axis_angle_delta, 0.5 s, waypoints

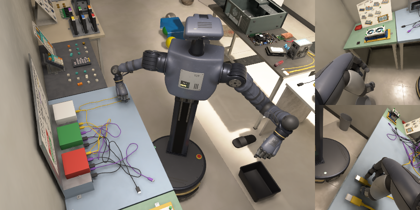R -73 -435 15, -4 6 -100, 83 55 0, 14, tips 15 26 125, 15 67 126, 6 43 74, -10 40 66, -21 39 59. L 366 401 291, -8 -18 -98, -90 43 0, 16, tips 15 -25 124, 15 -70 125, 6 -43 74, -10 -40 66, -21 -39 60. Base. Camera 1197 -2 1423, -67 -10 -74, -21 98 5

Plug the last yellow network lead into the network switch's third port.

right position: 0.0 -0.1 -0.3; rotation: -0.83 0.55 0.05 0.7; gripper: 0.3; thumb: 0.0 0.8 0.0; index: 0.1 -0.8 0.0; middle: 0.0 0.0 0.0; ring: 0.0 0.0 0.0; little: 0.0 0.0 0.0
left position: 0.0 -0.1 0.0; gripper: 1.7; thumb: 0.0 0.0 0.0; index: 0.0 0.0 0.0; middle: 0.0 0.0 0.0; ring: 0.0 0.0 0.0; little: 0.0 0.0 0.0
base: 0.0 0.0 0.0
